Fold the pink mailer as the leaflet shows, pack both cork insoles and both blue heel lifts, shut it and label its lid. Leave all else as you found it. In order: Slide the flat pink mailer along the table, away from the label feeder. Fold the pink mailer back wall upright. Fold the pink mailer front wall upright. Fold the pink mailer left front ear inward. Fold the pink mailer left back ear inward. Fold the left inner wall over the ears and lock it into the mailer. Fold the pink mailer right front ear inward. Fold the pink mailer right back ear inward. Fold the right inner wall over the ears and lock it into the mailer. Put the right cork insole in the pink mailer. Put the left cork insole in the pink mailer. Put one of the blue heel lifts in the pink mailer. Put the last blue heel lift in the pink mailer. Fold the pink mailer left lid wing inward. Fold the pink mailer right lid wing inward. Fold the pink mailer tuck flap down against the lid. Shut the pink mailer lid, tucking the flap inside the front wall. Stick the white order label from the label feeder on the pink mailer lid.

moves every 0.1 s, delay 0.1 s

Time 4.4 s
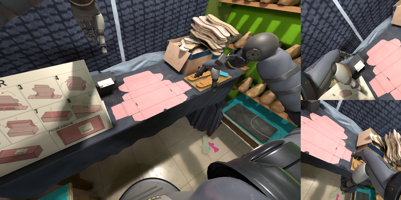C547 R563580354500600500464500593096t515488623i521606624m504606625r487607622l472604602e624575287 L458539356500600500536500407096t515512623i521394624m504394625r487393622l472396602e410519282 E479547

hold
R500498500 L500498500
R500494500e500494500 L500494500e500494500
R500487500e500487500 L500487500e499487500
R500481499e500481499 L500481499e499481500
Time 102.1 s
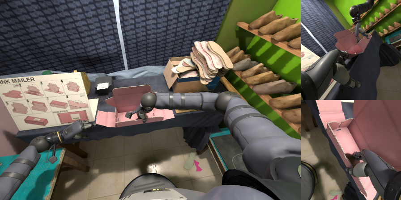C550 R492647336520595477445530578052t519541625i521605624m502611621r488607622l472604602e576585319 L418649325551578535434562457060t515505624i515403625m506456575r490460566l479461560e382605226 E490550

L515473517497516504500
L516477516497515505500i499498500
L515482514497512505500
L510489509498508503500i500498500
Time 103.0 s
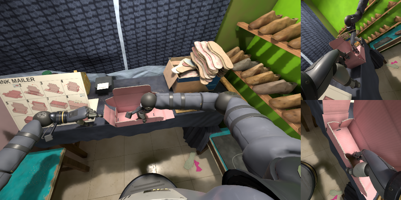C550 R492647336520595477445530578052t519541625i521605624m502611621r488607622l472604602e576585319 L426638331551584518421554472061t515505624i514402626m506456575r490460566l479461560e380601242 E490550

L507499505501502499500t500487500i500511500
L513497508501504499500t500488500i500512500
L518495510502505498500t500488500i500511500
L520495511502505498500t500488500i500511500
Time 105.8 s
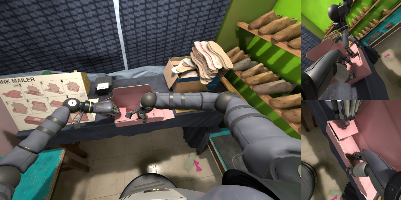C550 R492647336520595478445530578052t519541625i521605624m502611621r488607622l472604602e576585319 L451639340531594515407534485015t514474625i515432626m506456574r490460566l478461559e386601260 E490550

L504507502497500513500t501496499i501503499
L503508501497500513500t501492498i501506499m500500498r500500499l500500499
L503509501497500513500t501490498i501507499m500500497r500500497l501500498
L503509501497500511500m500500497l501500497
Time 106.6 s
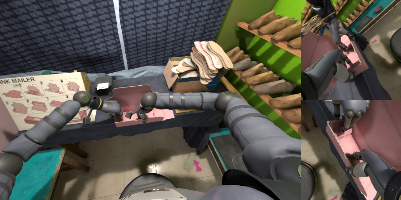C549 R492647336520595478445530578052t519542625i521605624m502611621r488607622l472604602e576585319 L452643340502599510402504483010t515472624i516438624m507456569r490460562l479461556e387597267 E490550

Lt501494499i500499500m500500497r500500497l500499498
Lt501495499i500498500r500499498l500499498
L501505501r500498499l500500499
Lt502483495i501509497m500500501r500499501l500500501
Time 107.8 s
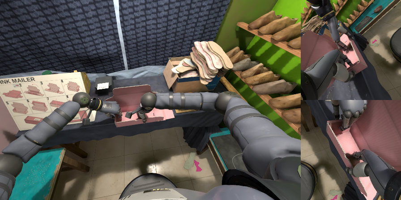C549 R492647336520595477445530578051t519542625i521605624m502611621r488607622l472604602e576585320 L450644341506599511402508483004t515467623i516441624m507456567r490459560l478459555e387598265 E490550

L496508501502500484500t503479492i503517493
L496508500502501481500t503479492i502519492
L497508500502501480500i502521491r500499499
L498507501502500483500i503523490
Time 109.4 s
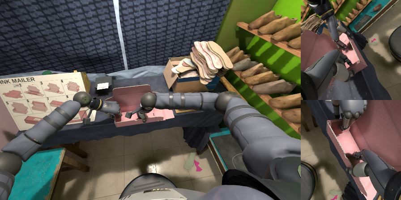C549 R492647337520595478445530578051t519542625i521605624m502611621r488607622l472604602e575585320 L450645341498599510401499483003t516467623i516442623m507456564r490458557l478458552e387596269 E490550

L500519501498500505500
L499519500498500503500
L498519500
hold
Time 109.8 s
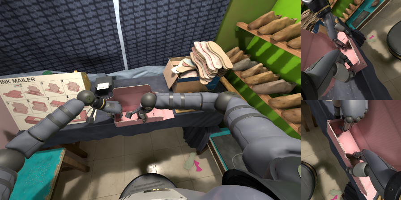C549 R492647337520595478445530578051t519543624i521605624m502612621r488607622l472604602e575585320 L451645341492599510402494483005t516469624i517444622m507455563r490458557l478458551e388596270 E490550

hold
L497521500t504465484i505525488r500499499
L497523500497501500500t503472489i504519492
L497525500497500499500t502476491i503515494
L497528500498500499500t501479493i502512496
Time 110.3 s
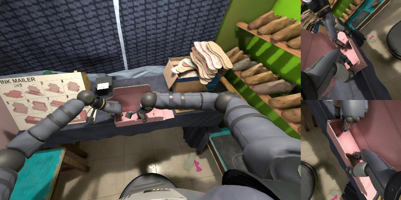C549 R492647337520595478445530578051t519543624i521605624m502613621r488607622l472604602e575585320 L451645342494599510402496483005t516470624i517444622m507455563r490457556l478458551e388596270 E490550

L496529500498500499500t501481494i501509498
L496525499t501482495i501509498
Lt502483495i502510497
L496518499t502484495i502510497
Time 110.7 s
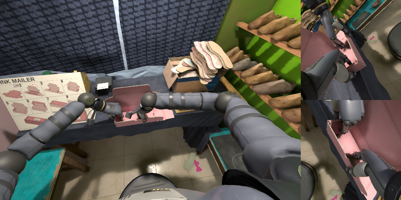C549 R492647337520595478445530578051t519543624i521605624m502612621r488607622l472604602e575585320 L451648341496599510402497483009t515471624i516440623m507454563r490457556l478458551e388597269 E490550

Lt502484496i502509498
Lt502485496i501509498
Li501509498
L496518499
L496519499t502485496
L496520499
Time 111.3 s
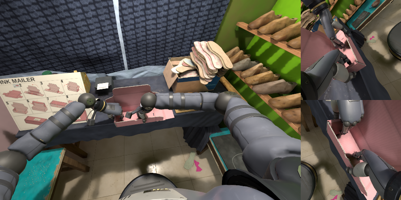C549 R491647337520595477445530578051t519543624i521605624m502612621r488607622l472604602e575585320 L451649341495599510402497483010t515472624i516439623m507454560r490457556l478458551e388598269 E490550

L495521499
L495521499
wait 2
L494517499498500499500
L494513499498500498500
L494507499498500497500
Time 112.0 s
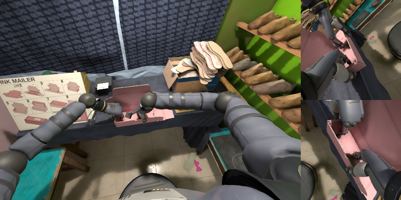C549 R491647336520595477445530578051t519543624i521605624m502612621r488607622l472604602e575585320 L451649341496599510401497483010t515472624i516439624m507454560r490457556l478458551e388598269 E490550

L494501499498500497500
L494497499499500497500
L495495500500500497500t502487496
L496496500t501488497i502513496
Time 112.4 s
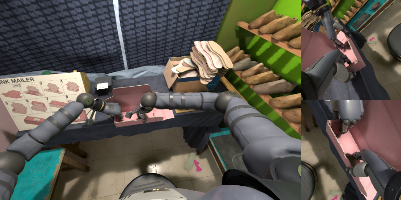C550 R492647336520595477445530578051t519542625i521605624m502611621r488607622l472604602e576585319 L450647340498600509401500483008t515469624i515437625m507454563r490457556l478458551e387597267 E490550

Li502514495
hold
Li503515495
hold
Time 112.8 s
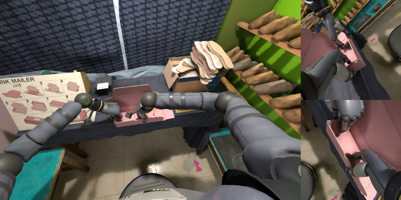C550 R492647336520595477445530578051t519542625i521605624m502611621r488607622l472604602e576585319 L450647340500600509401501483006t515467624i515438625m507454563r490457556l478458551e387597266 E490550

L499500501
hold
Lt501486496i502518494
Lt503473489i505529487m500501501r500501501l501500501
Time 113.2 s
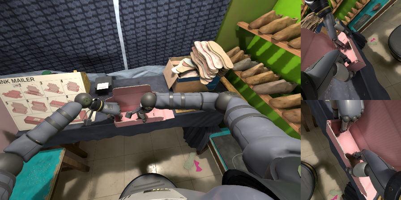C550 R492647336520595477445530578051t519542625i521605624m502611621r488607622l472604602e576585319 L450647340500600509401501483006t515468624i516438625m507454563r490457556l478458551e387597266 E490550

L499499501499500499500t504465483i507536480
L500499501500500498500t504464482l501500500
L501498501500500498500t505463481i507532481m499500500r500499499
L501498501500500498500t505462480i506526484
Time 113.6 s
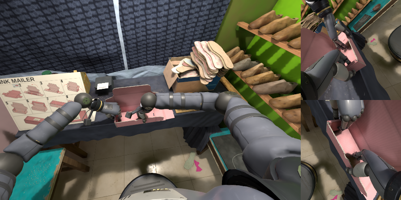C550 R492647336520595477445530578051t519542625i521605624m502611621r488607622l472604602e576585319 L450647340501600509401503483000t515466624i517448622m507455563r490458557l478459551e387597266 E490550

L501498502500500497500
L500497501501500493500
L499497501502500490500
L498498501503500486500
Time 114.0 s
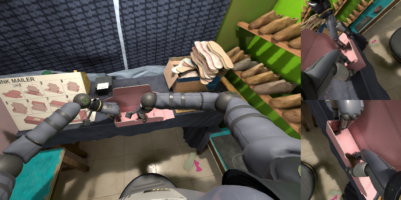C550 R492647336520595477445530578051t519541625i521605624m502610621r488607622l472604602e576585319 L450647340507599510402509483000t515465624i517447622m506454563r490457556l478458551e387599264 E490550

L497498501503500482500
L497498501503500481500
L497499501503500481500
L497499501502500485500i506528482
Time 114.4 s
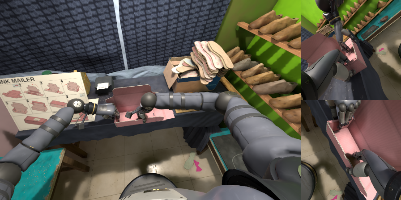C550 R492647336520595477445530578051t519541625i521605624m502610621r488607622l472604602e576585319 L450646340531594514407533484000t515465623i517446623m506454563r490457556l478458551e388603258 E490550

L498499501502500490500
L500498502500500497500i507530481
L501498502499500504500
L503498502498500512500e493487509
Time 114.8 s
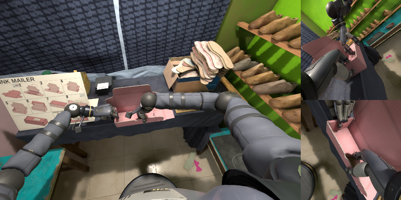C550 R492647336520595477445530578051t519541625i521605624m502610621r488607622l472604602e576585319 L449646340540590516411543485000t515464623i517445624m506454563r490457556l478458551e389605257 E490550

L504498502497500517500
L504499502496500519500
L504500502496500520500
L504501502496500518500
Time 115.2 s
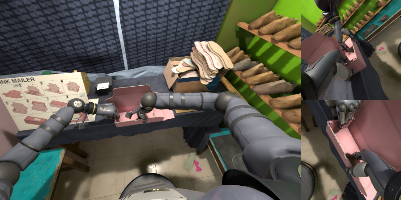C550 R492647336521595477445530578051t519542625i521605624m502610621r488607622l472604602e576585319 L450647340516598512403518483000t515464623i517446623m506455561r490457556l478458551e386599263 E490550

L503502502497500515500
L502504501498500512500
L502506501498500509500
L501508501498500506500
